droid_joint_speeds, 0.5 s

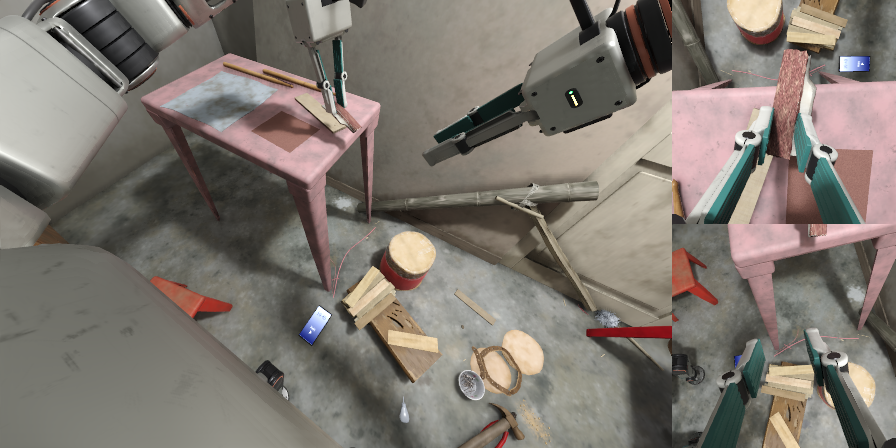R joints 127 18 -58 94 122 -102 -165, 678 51 808, 1 59 -81, 100 0 0, 42. L joints 134 42 -67 75 141 -128 -24, 770 309 754, -4 -24 -97, -97 25 -2, 23. Torso joints 15. Camera 342 37 1040, 45 28 -85, 53 -85 0

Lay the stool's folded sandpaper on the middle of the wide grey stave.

[0.00, 0.00, 0.00, 0.00, 0.00, 0.00, 0.00, 0.71, 0.09, -0.19, 0.05, -0.62, -0.29, -0.27, -0.54, 0.86, 0.000]
